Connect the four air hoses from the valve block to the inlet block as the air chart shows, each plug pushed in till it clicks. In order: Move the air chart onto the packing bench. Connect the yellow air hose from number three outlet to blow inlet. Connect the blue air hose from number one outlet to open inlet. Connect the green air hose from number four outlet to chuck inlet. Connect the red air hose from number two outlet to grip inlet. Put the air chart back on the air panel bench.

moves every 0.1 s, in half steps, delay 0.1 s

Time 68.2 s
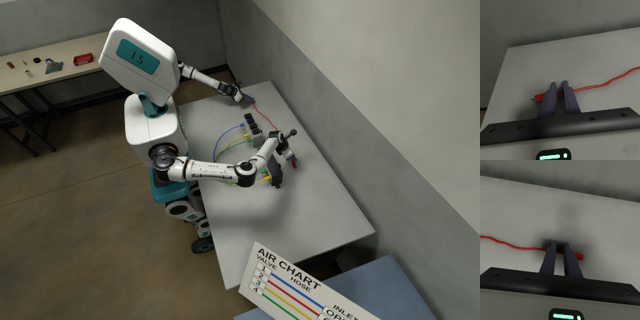C554 R552771447541590514533500406017e489692374 L495770575570567526535501406016e381691567

R492458492498514504500 L488458500498484500500
R500480492498526498508 L498480506498470502519
R506494492498530496500 L500494510498464502500
R504494492498530496508 L500494510500464500509e538506493
R502494490498528494500 L498496510500464500500e544502492
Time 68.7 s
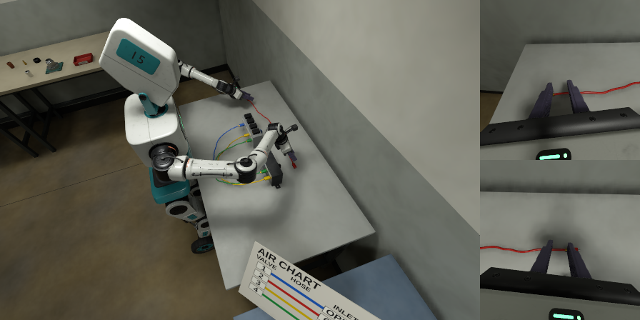C554 R551764445543590503511498401044e489688377 L493763576561567542558499418044e385691567

R502494490498528494504 L500494510500464502504e544506490
R502496492498530496500 L498496510498464502500e544510488
R504496492498530496500 L498498508498464500500e547508486
R502496492498528496500 L496496510500464500500
R500496490498528494500 L496496508500464502500
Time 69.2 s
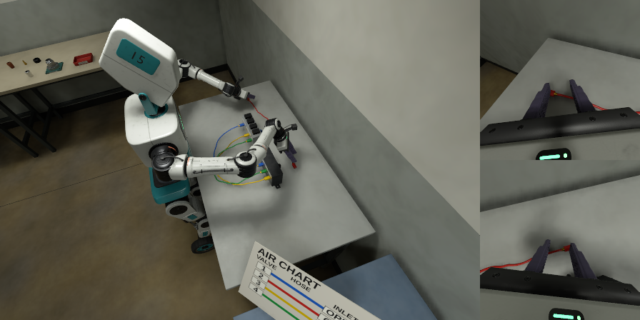C554 R552763443546588490483497401048e489688383 L493762579542568560582499443048e397693564

R500496490498530494500 L496498508500464502500
R500496492498530496500 L496498506500464500500
R500496492498528496500 L496496506498464500500
R500496492498528496500 L496496506498464502500
R500498490498530496500 L496496506500464502500
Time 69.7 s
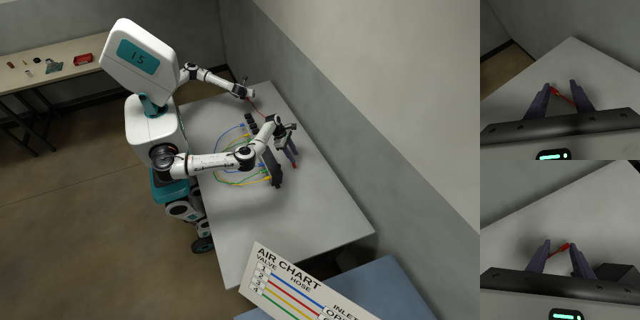C554 R552761440545586475456497410048e488689391 L491761581518569570597499475048e410695557

R500498490498530494500 L496498504500464500500
R498496492498528494500 L496498504500466500500
R498496492498528496500 L494498504500466500500
R500496492498530496500 L494498502498464500500
R500498492498528494500 L496498502500464500500
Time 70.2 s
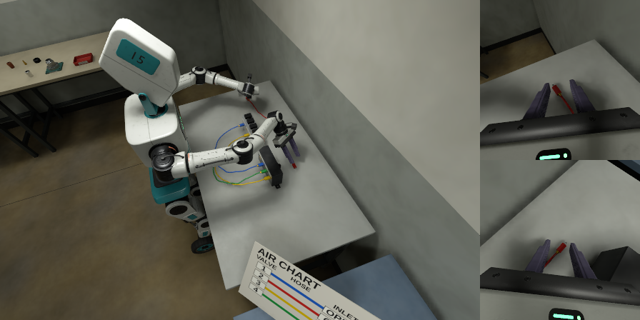C554 R552761437540583461432498427048e485690402 L490760582493570571600499510048e422697548

R498498494498526496500 L496498502500468502500
R498498494498522496500 L498496500500474500500
R498498498500512498500 L498498500500486500500
R500500498
hold
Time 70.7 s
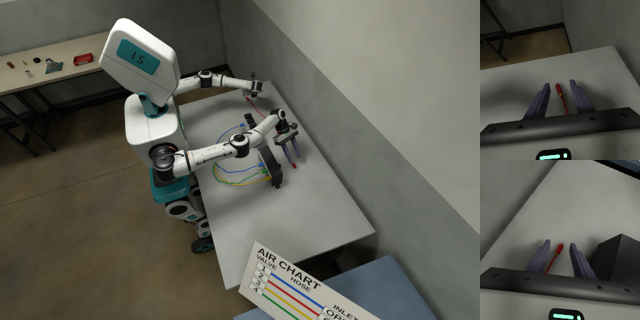C554 R552760436535582455421500438048e482691409 L489760582479570568596500529048e430698540

hold
hold
hold
L500500502
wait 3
R500520502500500498497 L494518506500496500494
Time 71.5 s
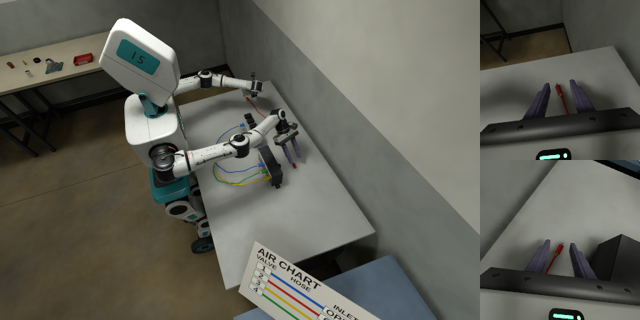C554 R552760436535582455421500438048e482691408 L489760582479570568596500529048e429698540

R500538502498500498495 L488538510500494500491
R500544502 L488544510500496500500
R500538500500500500500 L492538508
R502532498 L496534504500498498500
R502530500 L500528502
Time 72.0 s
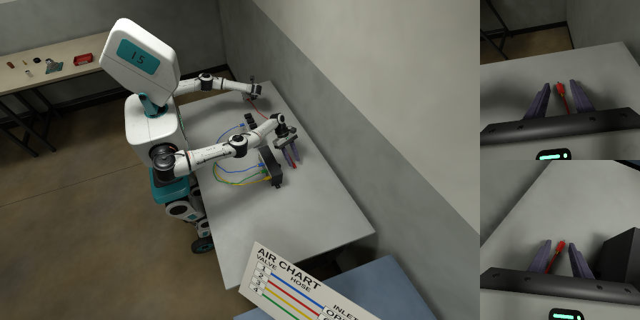C554 R552770436536581454421500439043e479697413 L487770584477570567595500532048e430703538

R502518500 L500516502
hold
R500500500500500500497
L500500500500500500461
hold
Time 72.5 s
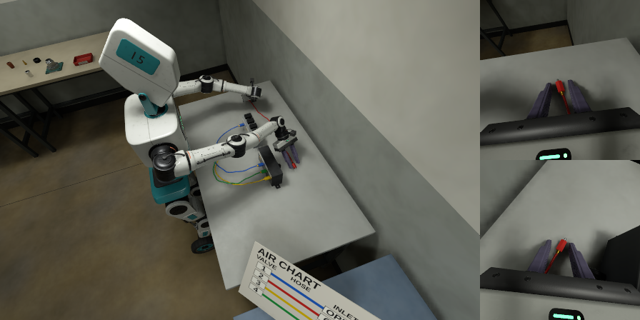C554 R552773436536581454421500438043e478699414 L486772585477570567595500533029e430704537

hold
hold
R500500500500500500460
hold
hold
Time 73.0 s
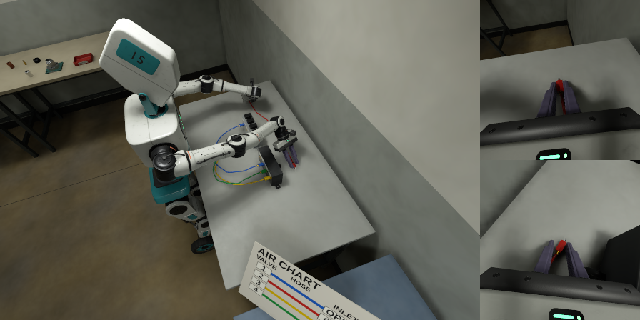C554 R552773436536581454421500438017e478698414 L486772585477570567595500533016e430704537

hold
hold
hold
R500470500 L500468500
R500436500 L500434500
R500416500 L498418500
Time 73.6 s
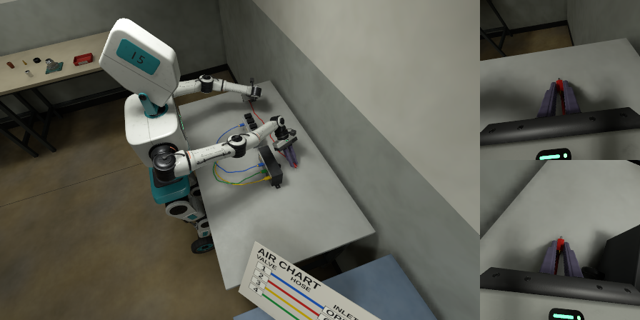C554 R552768436536581454421500438017e481694411 L487768585477570568595499532016e429700540

R498414498 L498416500
R496412494498496500500 L496418494500504502500
R494412488496490502500 L493424484500508502500e485454527
R489408474494482502500 L485434467498518504500e473450535
R481406463492474502500 L480444453498528508500e467450537
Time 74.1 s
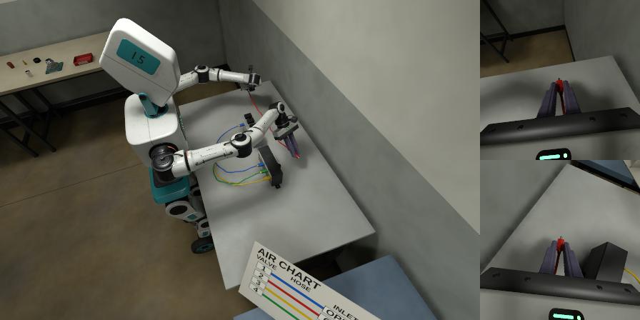C554 R551744435539581455425499434017e487680398 L485745582481570568596500527016e423688549

R476410455490468504500 L476452443498532510500e465448533
R476416455490468506500 L472458439496534510500
R473426461492468504500 L468458439496534510500e469442521
R467442469492466504500 L464462441498534512500e474428513
R463460475494466504500 L460460440500534512500e474428507
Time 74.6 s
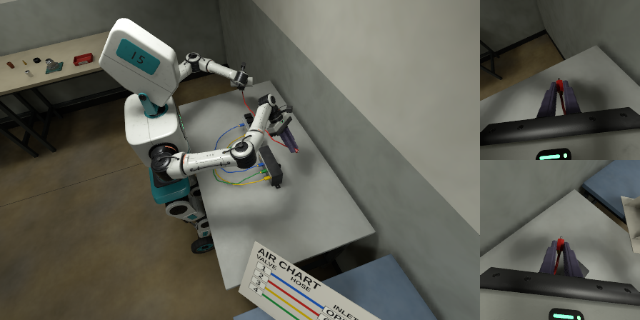C554 R544720423550578463449492414017e488667374 L478732566498571571600508494016e414672556

R459478480498466504500 L456462442499532514500e472428503
R452496488500466502500 L450464444501532514500e472424497
R446512496502466502500 L446466444503532514500e472434495
R444524504504468504500 L448472444503532514500e476452495
R444532508504468504500 L454482442503534514500e482456491
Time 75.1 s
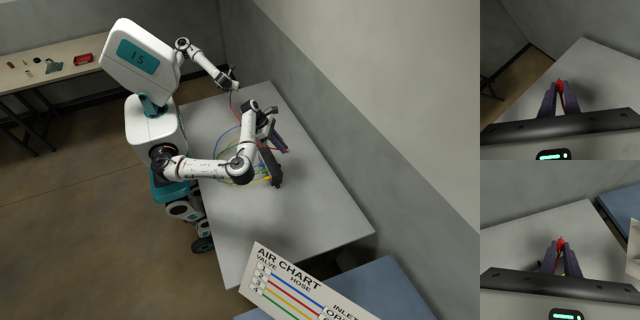C554 R530718420559579481481491402017e485667356 L464722550514570571591520463016e406655556

R441538514504470504500 L466496435502534510500e496466488
R441544518504472504500 L479510429502534506500e513484486
R441550524504474504500 L495528426500536504500e529498483
R443554528504476502500 L509546420498536502500e545508478
R447556532504480502500 L521560419496536498500e555520472
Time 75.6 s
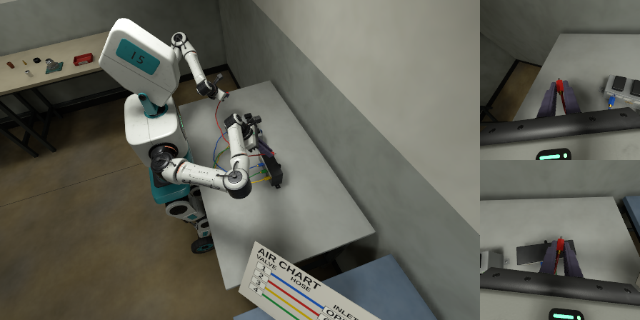C554 R514730425560580500508494400017e484673350 L458724531532569564572526435016e411651551

R449560534504482504500 L531568419494534496500e559530470
R449560538504484502500 L533570419492534496500e557538470
R449558536502484502500 L533572419492534494500e557544464
R451556536502484502500 L533572419492532494500e553558468
R453558534504484502500 L535570421494532494500
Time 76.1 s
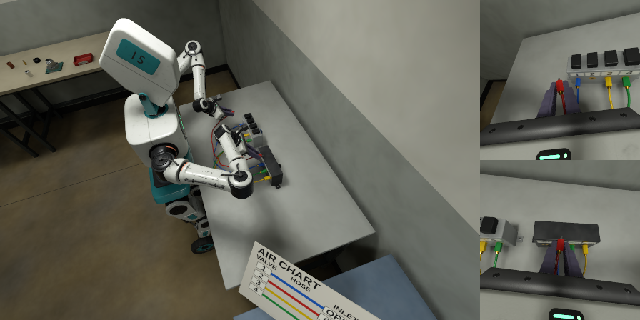C554 R500746435557581512525497403017e487681357 L467744508554570547548520415016e428663542

R467556529504488502500e505526522 L534566437494526496500
R483550523502492502500e503524520 L534558459496520496500
R505546518500494502500e500526510 L535550485498512498500
R520540513e498522504 L532542503
R516524505e498512500 L520524507
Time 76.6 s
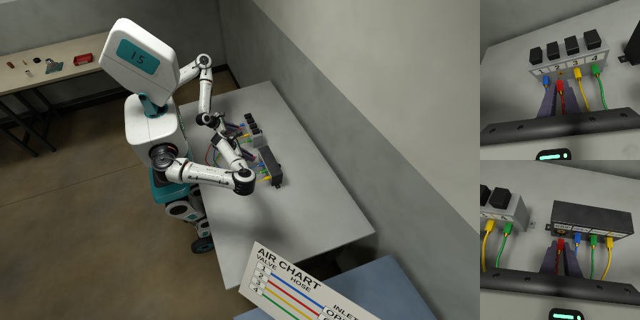C554 R495760441555582518533499406017e487689362 L476760496563569534532516407016e434673537

Re500500498
hold
hold
R508498504 L510498502
R516498507502502500500 L520498505
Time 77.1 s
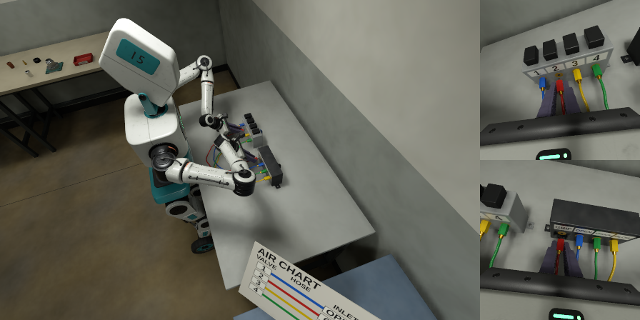C554 R497762442554582519533499406017e487688362 L478762497563569534532516407016e434674537

R520498509 L522498507
R520500507 L520498507
R524498509 L524498509498500498500
R528498511 L528498509
R528498511 L526498509
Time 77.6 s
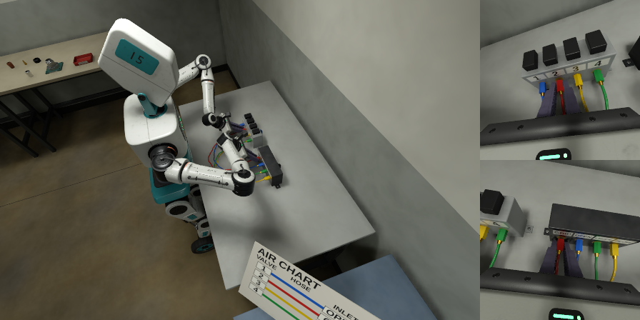C554 R499762443553583518533500405017e487688362 L481762498562571533532515407016e433673538

R520498509
R508498504 L508498502
R500498502 L498498500
R498498500
L498498500
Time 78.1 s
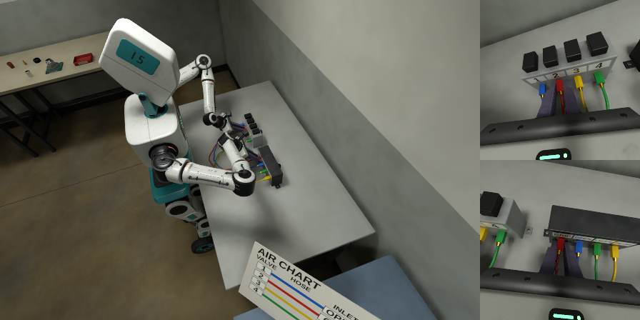C554 R500762443554582519533500405017e487689362 L482762498563570533532515407016e433674538

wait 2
R500498502 L500498500
R502498502500500498514 L504498500502500500513
hold
R502498502 L504498500500500498500
R502498502
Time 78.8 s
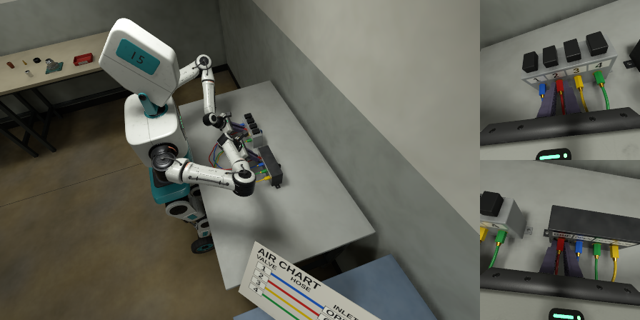C554 R501762443555582519533500405029e487689362 L482762498563570534532516407022e433673538

hold
hold
R498498498 L496498500
R488478496 L484480493e500484496
R476454493 L472460487e500470492
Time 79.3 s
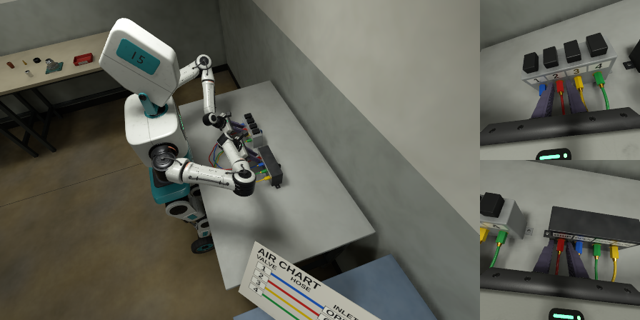C554 R500760443555581519533500406031e487688361 L481760498564569534532515407029e433672538

R470446489 L467452483e498472496
R474450489 L469454483e498478496
R484472493 L482474491
L496492498
R500500502
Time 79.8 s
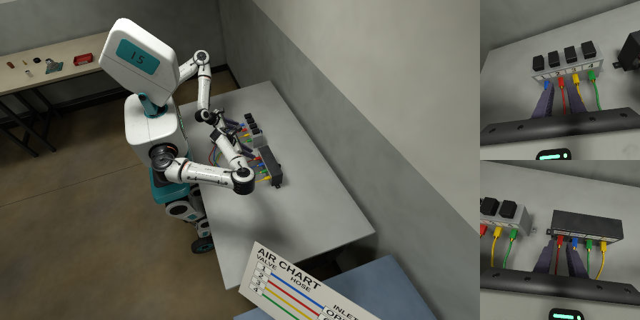C554 R494750441555581519533500405031e488683361 L475751495564569534532515407029e432667537

hold
hold
hold
R513488468496506502504 L502496502500502502505
R528476437492510502510 L506490506498506504511
R535468419490514502500 L508484508498508506500
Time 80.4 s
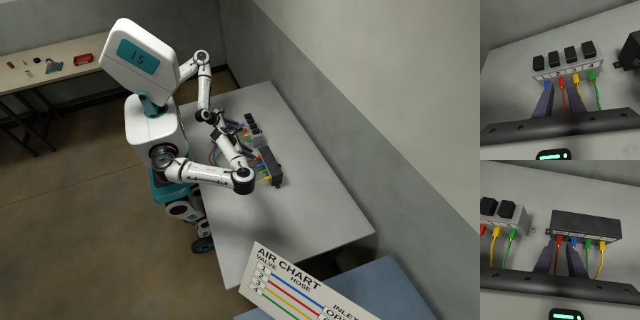C554 R496748437555582515530498405031e486681355 L475750495563570533531516406029e431665539

R539466409488518502516e476462435 L508482510498508506517
R542464405488518502500 L508484510498508506500
R542464405488518502507 L508484510498508504507
R542464405486518501500 L508482510498508504500
R541462407486518503506 L508482510498508506506
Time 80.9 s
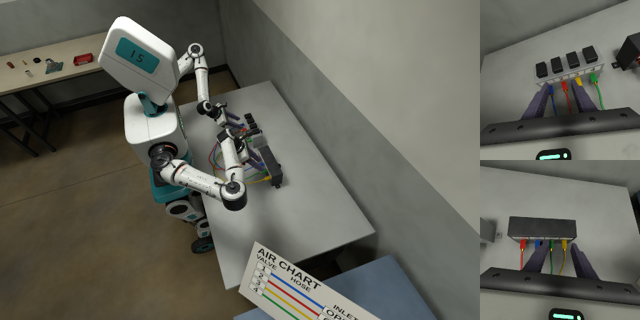C554 R507738411555584498515488402054e478674337 L478746498562574526523515404053e423659546

R541464407488518504500 L506484508498508506500
R542466405488518504500 L506482508498508504500
R542466405488520506500 L506482508496508502500
R544466406488520506500 L504484508496508502500
R543468408488520506500 L504484508496506502500
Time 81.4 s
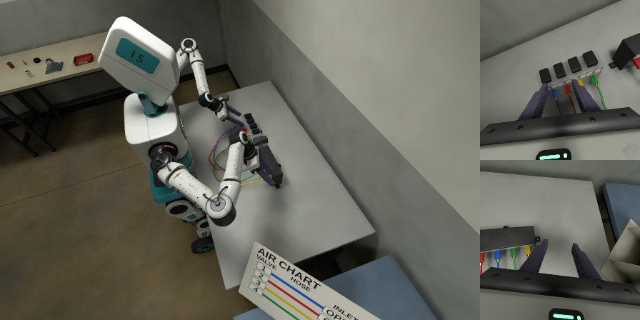C554 R519729385548585479498477403060e468672325 L479741500561577519515513402059e414656552

R543468408488520508500e483492483 L504482506496506502500
R543470408488520508500e486486489 L504484506496506502500
R543468408488520508500 L502484506496506502500
R541468407490520510500 L502482506496506502500e474488509
R541470407490520508500 L502484506496506500500
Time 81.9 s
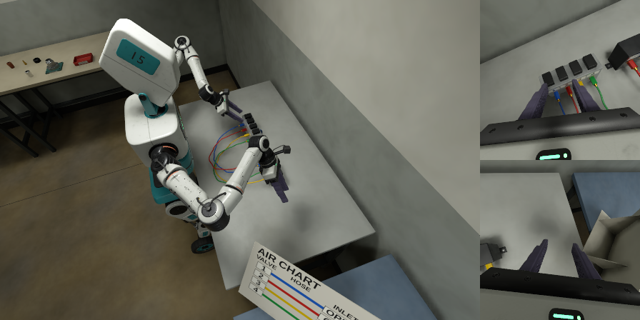C554 R531720359535585462482466408060e465670322 L480736502560579512508509401059e406654556

R540470405490518508500 L502484506496504500500
R538470405490518506500 L500484504496504500500
R534470403490518504500 L502484504496504500500
R528472403490516502500 L500486504496504500500
R522472401490514500500 L498486504496504498500
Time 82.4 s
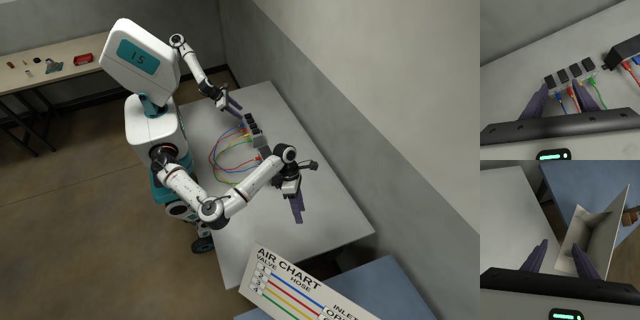C554 R541712332521584450469457415060e466669323 L480731504561579507504505400059e399654559

R518472399492512500500 L496486502496504498500
R514474398492512498500 L496488502498504498500
R510476396492510496500e488494490 L496490502498502498500
R506476396494510496500e486494489 L496490502496502498500
R506476398494510496500e492496496 L494488502496502498500
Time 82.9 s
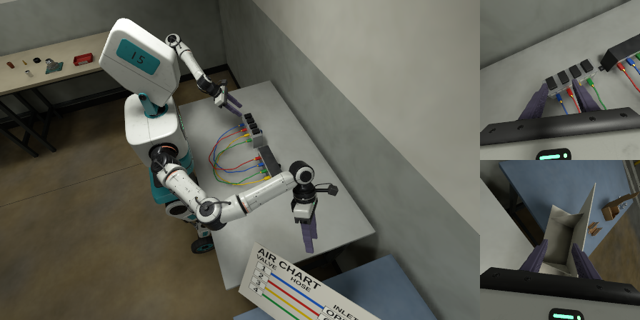C554 R545704303515581443459453422060e464667321 L479728504563578502501502400059e393655561

R505480410494508496500e500494500 L494490502498502498500
R505482426494506496500 L498492500498502498500
R504490456
R503496486
hold
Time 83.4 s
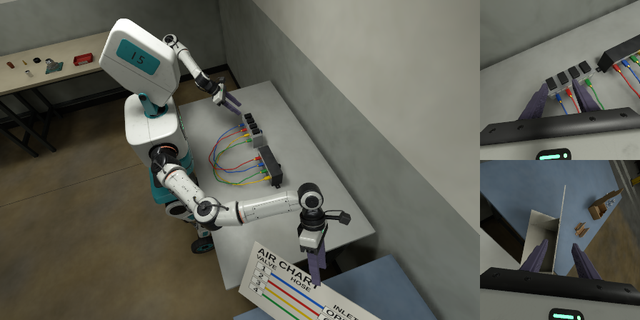C554 R545700284513579440454452426060e464666322 L478726504564577500499500400059e391656562

hold
hold
hold
R496524492500502500495
R491546484500502500490
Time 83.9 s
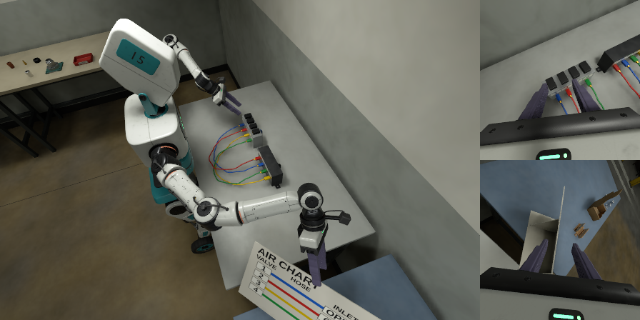C554 R545702283513579440453451426060e463667321 L478726504564577500499500400059e391656562

R487556479 L500500500
R487556479500500500485
R487556479
R489550482
R492530490
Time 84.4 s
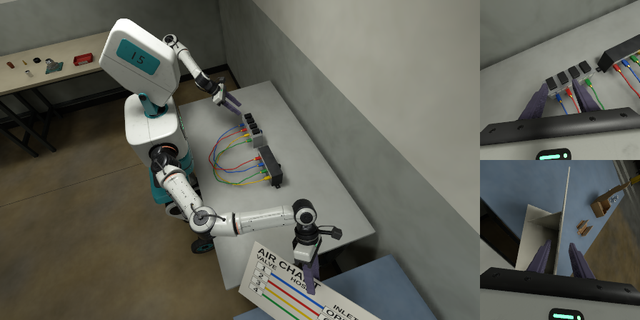C554 R542717278513578439453451427045e458673316 L478726504564577500499500400059e390656562

hold
hold
R500498500500500500460
R500500500500500500460
R500500500500500500460
hold
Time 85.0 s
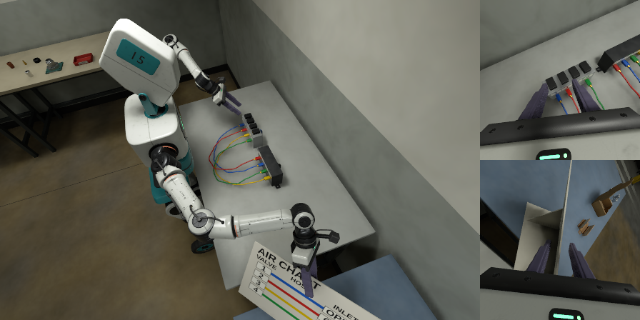C554 R541719277513578439453451427041e458674315 L478726504564577500499500400059e390656562

R500500500500500500470
hold
hold
hold
hold
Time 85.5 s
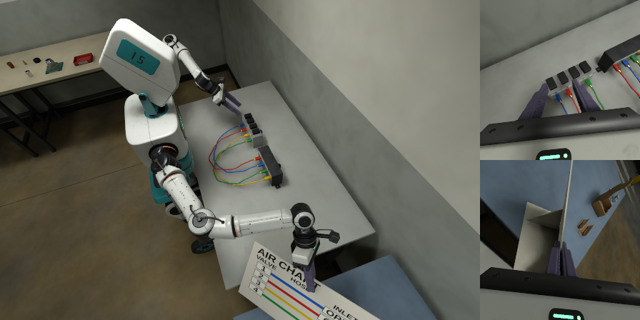C554 R541719277513578439453451427003e458674315 L478726504564577500499500400059e390656562

hold
R498480512
R493462528
R488468556
R483486579
R483494591500502500500
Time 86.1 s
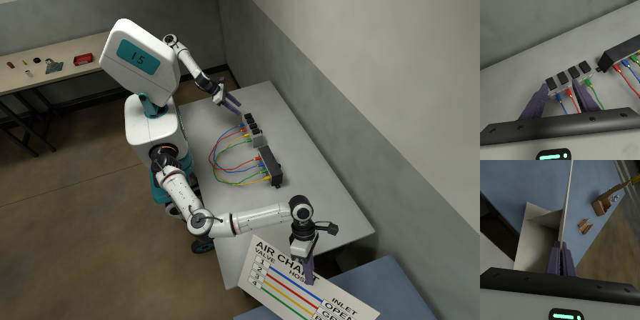C554 R539713287513579440453452426003e457673315 L478726504564577500499500400059e390656562

R481498593
R480500595500502500500
R480500595e519484517
R480500595500502502500e523484521
R478498595e525488523
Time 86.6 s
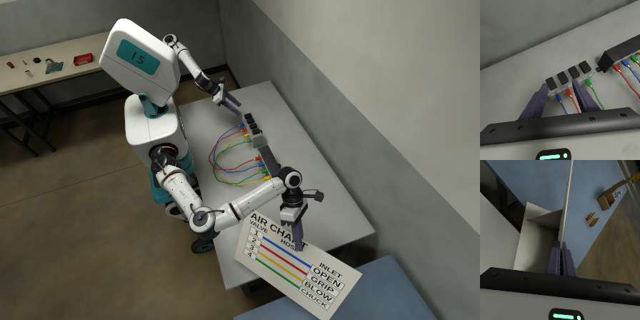C554 R534713313513579440451452427003e461671318 L478726504564577500499500400059e391656562

R479502593498502502500
R481504589
R481508583500502502500e527480531
R479512575e523470531
R481512571500502500500e523474533
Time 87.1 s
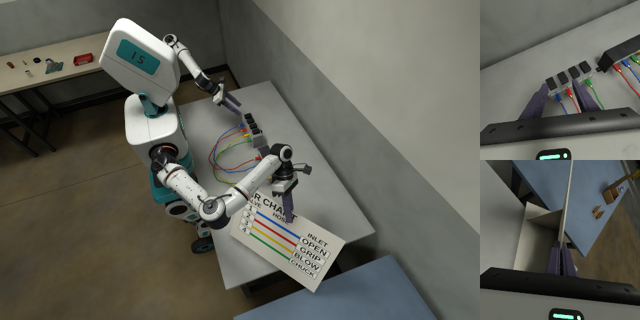C554 R528715337511579439450452428003e468666326 L478726504564577500499500400059e391655562

R479514569e523482533
R482512563e523482535
R482508557e519478533
R482502551e515474533
R484500545e511472530
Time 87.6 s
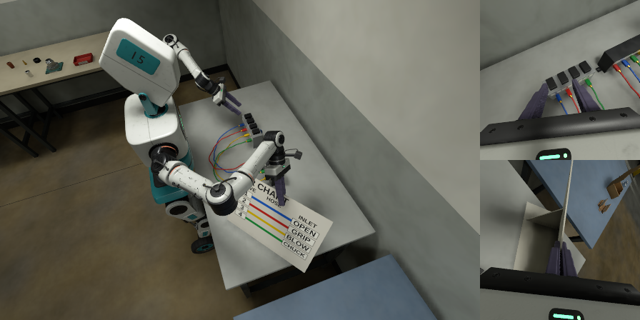C554 R523718355511579439449451429003e474660335 L478726504564577500499500400059e391656562

R486500544e511472532
R486498544e511472534
R484498543e509472534
R484500543e509478532
R484500543e509480534
